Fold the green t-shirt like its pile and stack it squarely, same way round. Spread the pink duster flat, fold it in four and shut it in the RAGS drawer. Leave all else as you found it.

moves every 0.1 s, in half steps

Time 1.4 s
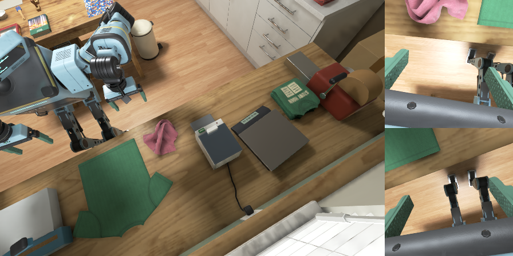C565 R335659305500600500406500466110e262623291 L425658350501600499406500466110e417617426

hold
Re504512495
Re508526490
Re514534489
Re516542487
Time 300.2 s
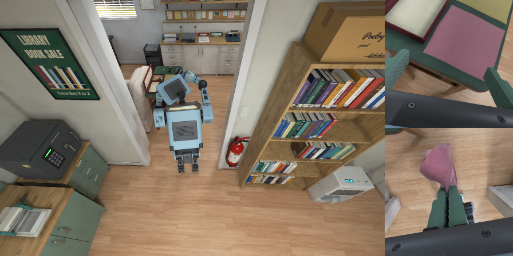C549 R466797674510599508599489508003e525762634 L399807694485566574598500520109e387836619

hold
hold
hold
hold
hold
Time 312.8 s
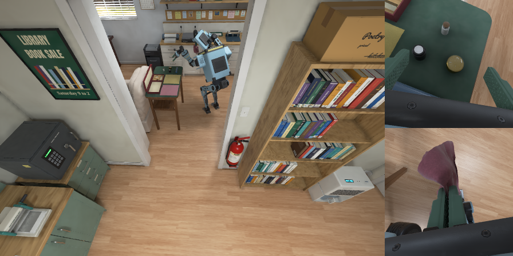C549 R514797969506599511585489552003e585762960 L416812886429569489485500599109e498838900

B518493527
B509497513
hold
hold
hold
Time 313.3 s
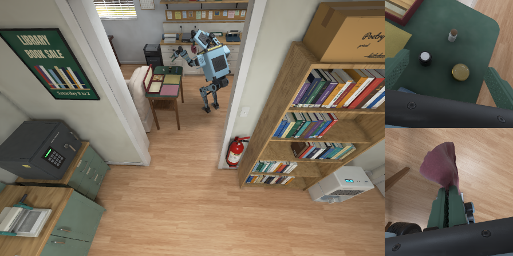C549 R506796970505599512582489556003e578762965 L413812882429569485480500598109e494838901

hold
hold
hold
hold
hold
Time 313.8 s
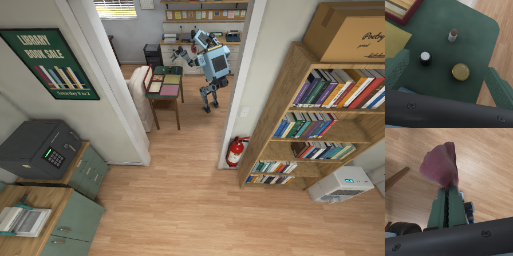C549 R507797970505599512582489556003e578762965 L413812882429569485480500598109e494838901

hold
hold
hold
hold
hold
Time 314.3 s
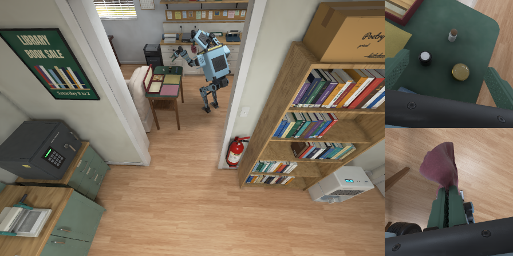C549 R507797970505599512582489556003e578762965 L413812882429569485480500598109e494838901

hold
hold
L498494504501500503500
L494480508505500507500e492498498
L489464517509502513500e482496496
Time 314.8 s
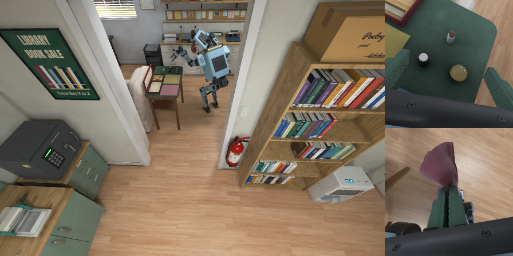C549 R507796970505599512582489556003e578762965 L413810883428568486479498598109e493838901

L486448524511504519500e477496493
L484434532514504525500e473494491
L487418540518506531500e465492489
L490406548521508535500e460490487
L496396558524512537500e453486483
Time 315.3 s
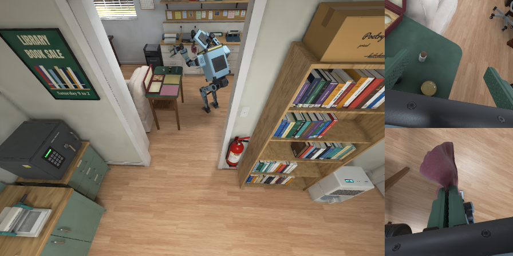C549 R507797970505599512582489556003e578762965 L409790893413549499487479597109e485836898

L507390568526518537500e450484480
L519390574524522537500e447482476
L529398581523524536500e445482471
L538410590520528532500e443482465
L548426597517532529500e441478462
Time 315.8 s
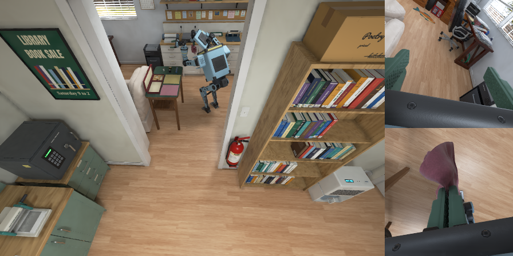C549 R506797970505599512582489556003e578762965 L415762914404515524516459590109e470830891

L557444602508536524500e442474460
L565464603496540522500e444470459
L570484606485544522500e447466458
L570510602476544517500e451464458
L563536589470540512500e453464455
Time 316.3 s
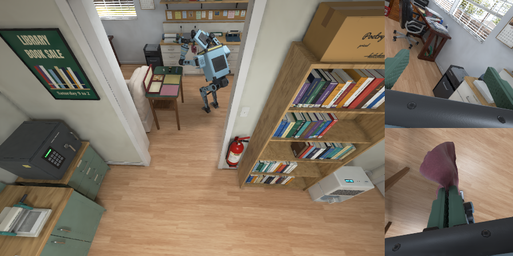C549 R507797970505599512582489556003e578762965 L432754942418500557554471579109e455822880

L553560578466534506500e455466451
L541578562464530500500e459466451
L528592547464526496500e464470451
L518600531465520489500e469474454
L507602517467516486500e475476456
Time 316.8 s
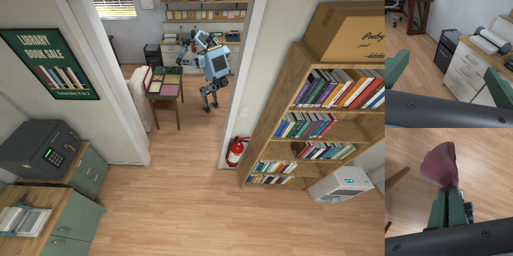C549 R506797970505599512582489556003e578762965 L442775957435522572573493568109e445813868

L500598504468510484500e477474457
L495594493470506485500e481476462
L491582487474504485500e483482463
L492570485478502485500e486484469
L493558483484500488500e489488472
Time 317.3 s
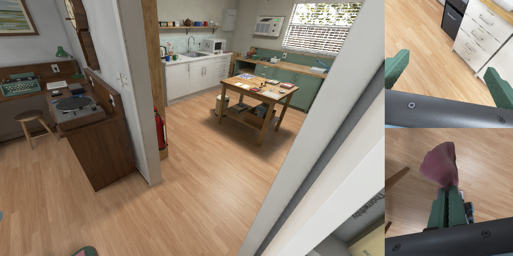C535 R161644179488599495402489518003e114609233 L218646142493549413400500508109e287654212

L515542506516500497500e518492509
L510528505512500498500e510494505
L505514503e505496503
hold
hold
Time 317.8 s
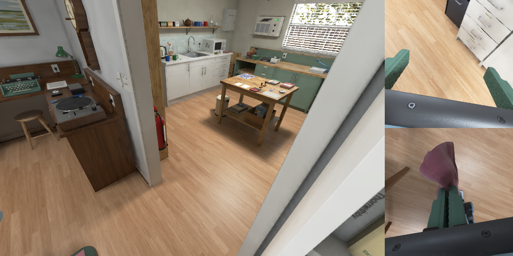C535 R161643179488599495402489518003e114609233 L220653143494556417400500508109e290653213

hold
B501500497
B504500490
B507499481
B511499472
B515498464
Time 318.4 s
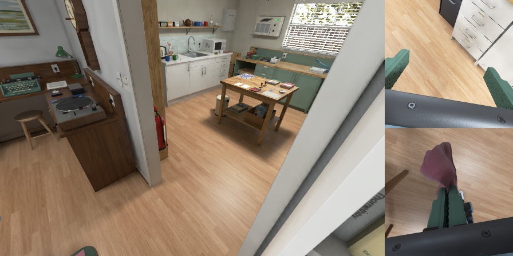C535 R153643178488599495403489523003e108609234 L210653139489556418401500513109e283653205

B518498457
B520497449
B522497443
B525496437
B527496432
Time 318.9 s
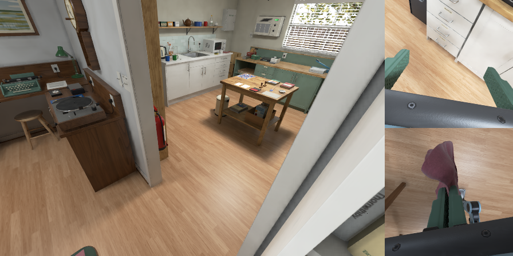C535 R122643178487599498410489542003e089609241 L170653128473556422405500533109e255653178

B529495428
B530495424
B532495421
B532495420
B532495418
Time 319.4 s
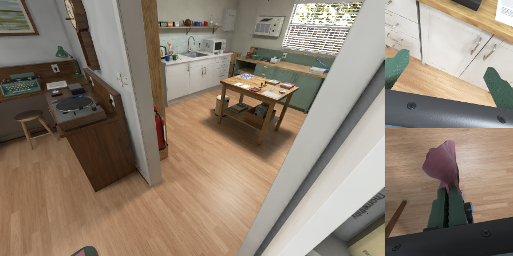C535 R077643188487599502426489566003e065609258 L109653126451556433419500559109e205653150

B532495418
B532494419
B531494422
B530495425
B529496428
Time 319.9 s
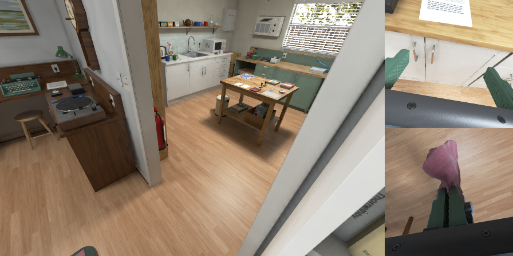C535 R036644212489599505449490585003e046609283 L048653144434556450440500580109e147653137

B527496432
B524496439
B522497445
B519498451
B517498457
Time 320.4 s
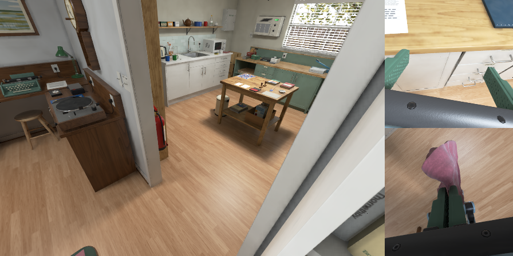C535 R011644238490599508470490595003e037609304 L007653169424556467460500592109e102653140

B514498465
B511499474
B507499483
B503500490
B501500495
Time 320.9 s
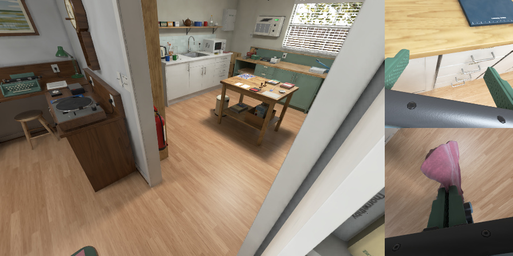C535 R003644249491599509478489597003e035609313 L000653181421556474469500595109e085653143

B500501492
B501502483
B502504472
B502505463
B503505454
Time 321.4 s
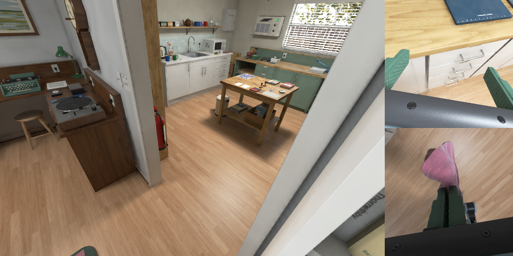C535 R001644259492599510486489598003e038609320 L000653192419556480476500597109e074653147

B503506447
B503507440
B504507434
B504508429
B504509425
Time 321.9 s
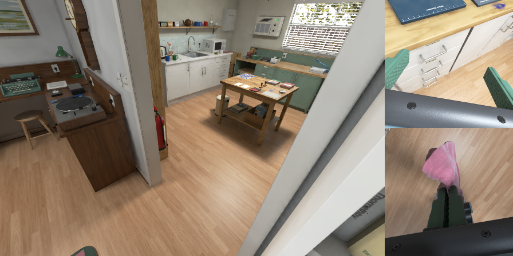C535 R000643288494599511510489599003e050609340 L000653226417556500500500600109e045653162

B505509422
B505509421
B505509420
B504509421
B504509422
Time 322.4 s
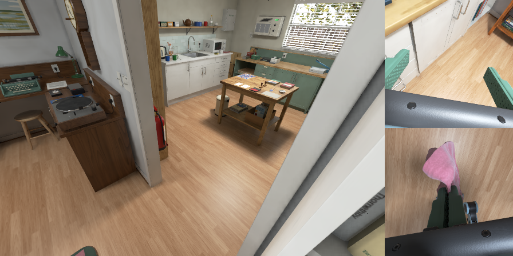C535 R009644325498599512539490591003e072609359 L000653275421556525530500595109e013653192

B504508426
B504508429
B504508436
B504507441
B503506448
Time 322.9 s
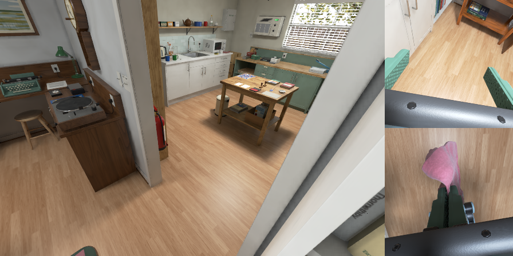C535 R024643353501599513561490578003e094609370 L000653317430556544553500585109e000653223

B502505455
B502504464
B501503473
B501502483
B500501492
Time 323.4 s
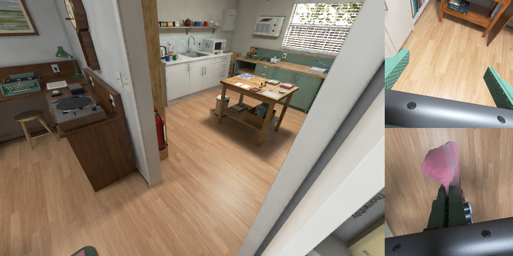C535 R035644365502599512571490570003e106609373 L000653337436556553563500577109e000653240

hold
hold
hold
hold
hold
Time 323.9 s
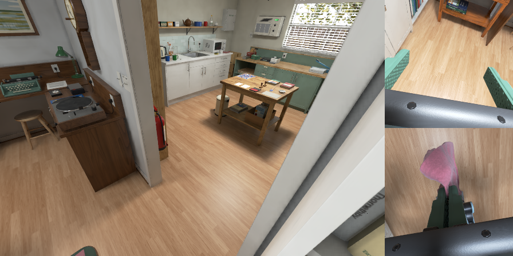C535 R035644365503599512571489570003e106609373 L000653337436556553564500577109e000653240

hold
hold
hold
hold
hold
Le503520509
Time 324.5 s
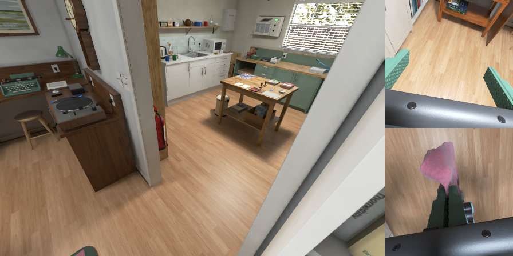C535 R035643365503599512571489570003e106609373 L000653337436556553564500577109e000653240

Le509544520
L501500502e513556527
Le517556532
Le520558533
L500500500e523556537
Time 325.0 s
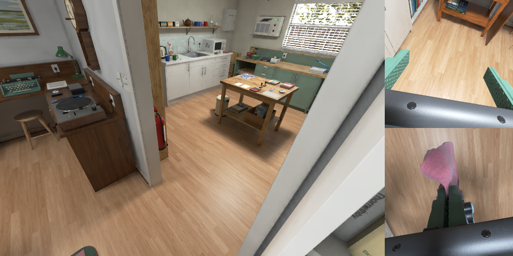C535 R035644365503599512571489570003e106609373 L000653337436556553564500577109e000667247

Le526554540
L501498502501500502500e530552540
Le536550543
Le539546546
L500500500e539542548
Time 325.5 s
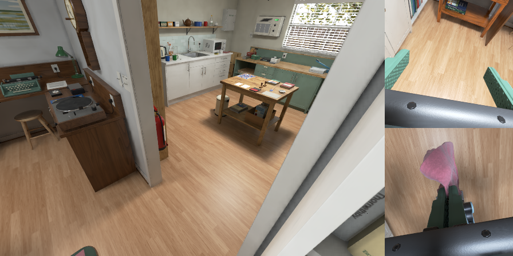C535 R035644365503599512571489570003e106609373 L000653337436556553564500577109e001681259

Le541536545
hold
Le510506509
hold
hold
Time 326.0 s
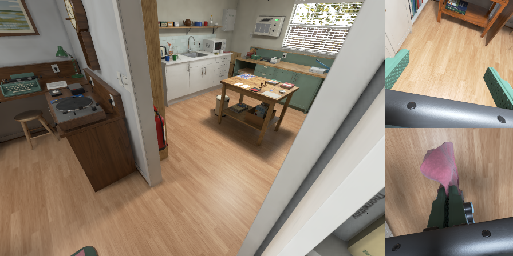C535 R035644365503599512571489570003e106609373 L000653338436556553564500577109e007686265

hold
hold
B500500498
B501499493
B502497486
B502496479
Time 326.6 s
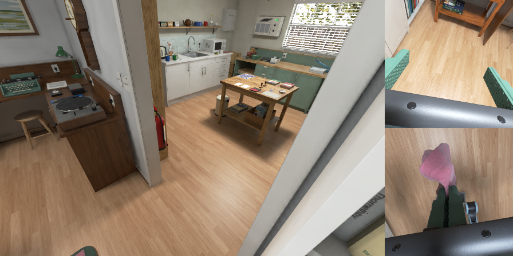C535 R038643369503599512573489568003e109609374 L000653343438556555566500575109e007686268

B503495472
B504494465
B505493458
B505492452
B506491446
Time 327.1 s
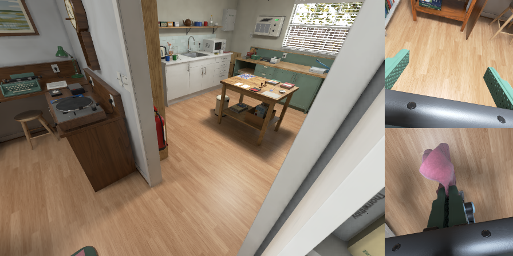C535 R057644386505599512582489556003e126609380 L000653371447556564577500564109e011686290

B506490441
B507489437
B507489432
B508488428
B508487425
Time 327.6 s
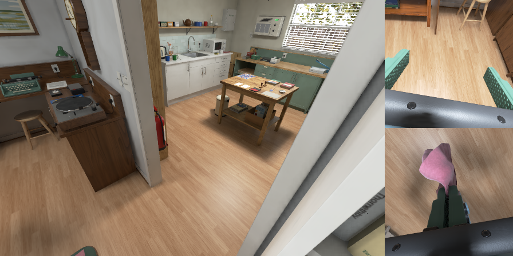C535 R093643408508599510594489533003e157609385 L025653410465556575591500542109e023686326

B508486422
B508486420
B509486418
B509486418
B508486417
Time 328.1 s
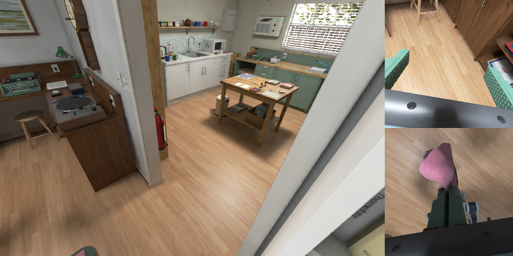C535 R143644421510599507599489503003e197609379 L078653444489556582599500513109e051686364

B508486417
B509486417
B509486419
B508486421
B508486423
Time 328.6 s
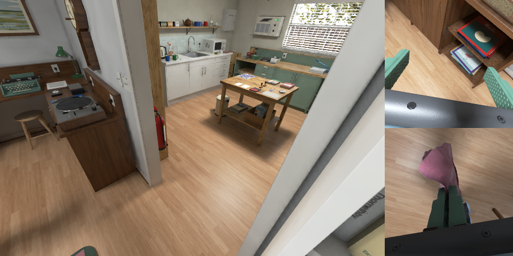C535 R194644418512599504595489472003e233609362 L140653460515556582598500482109e089686392

B508487427
B507489431
B507490436
B506490441
B506490446
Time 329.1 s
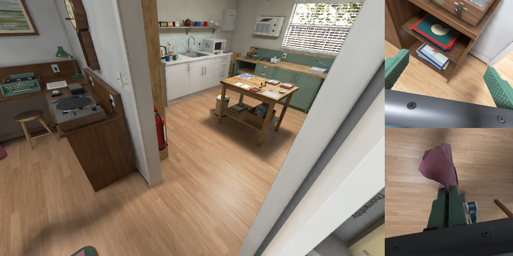C535 R233644405513599501585490449003e257609340 L191653459535556575591500458109e126686406

B505492452
B505493458
B504494464
B503495470
B503496477
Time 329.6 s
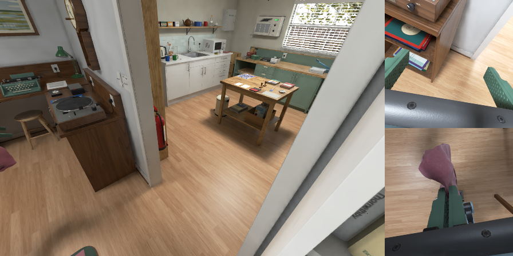C535 R254644392513599499577490437003e269609324 L219653452545556570584500445109e150686409

B502497484
B501499492
B502500497
B508501496
B517502491
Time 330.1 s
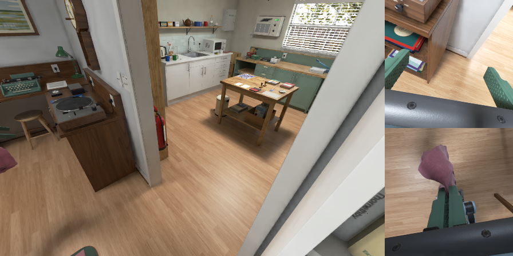C535 R258643391513599499575489435003e272609321 L225652452548555568582500443109e156686410

B528503485
B537504481
B545505477
B552505473
B558505470
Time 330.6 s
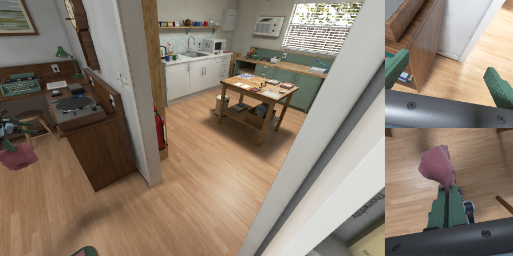C535 R281643402513599498570489429003e286609330 L253653465553556564577500436109e177686428

B563505468
B566506466
B566506465
B566506465
B566506466
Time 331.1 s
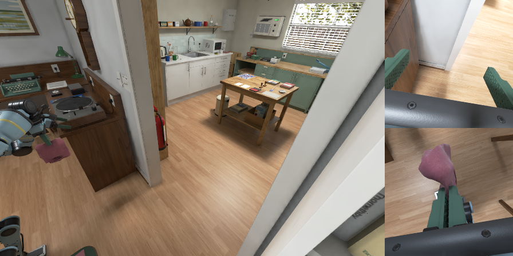C535 R317643415512599496560489421003e313609342 L298653481561556556568500427109e217686454

B564505467
B559505470
B554505472
B547505476
B539504479
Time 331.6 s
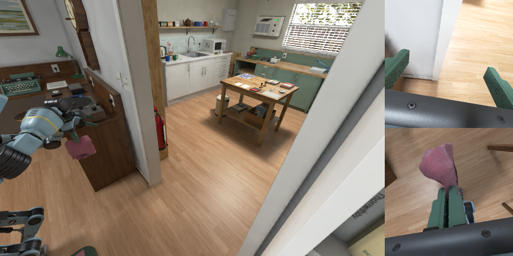C535 R348644422511599494551489415003e337609350 L337653490567556549560500420109e255686472

B530503484
B521502489
B512501494
B505501497
B508502496
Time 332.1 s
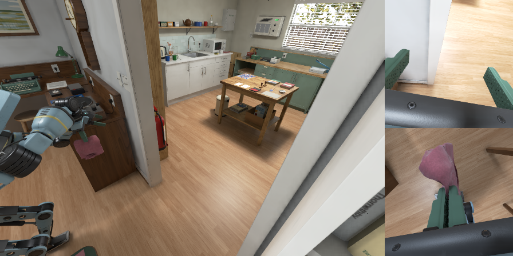C535 R357643422511599494548489413003e345609352 L347653491568556547557500418109e268686477

B517503491
B528505485
B538507480
B546508476
B553509473
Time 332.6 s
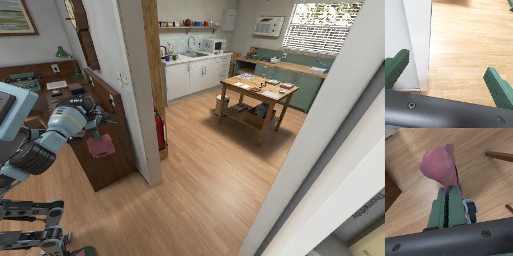C535 R376643425511599493542489410003e358609355 L371652494571556542551500414109e288686484

B558510470
B562510468
B565511466
B567511465
B566510465
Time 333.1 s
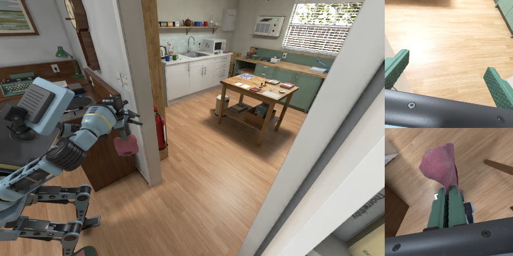C535 R413644428510599492530489405003e384609361 L417653497576556533540500408109e331686497

B564510467
B560510468
B556509471
B549508474
B541507478
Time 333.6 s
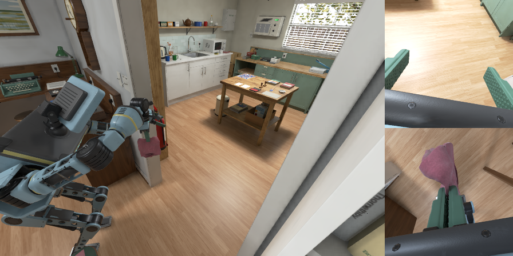C535 R445644426509599491519489402003e410609362 L456653494579556524529500404109e373686504

B532506483
B524505488
B514503493
hold
hold
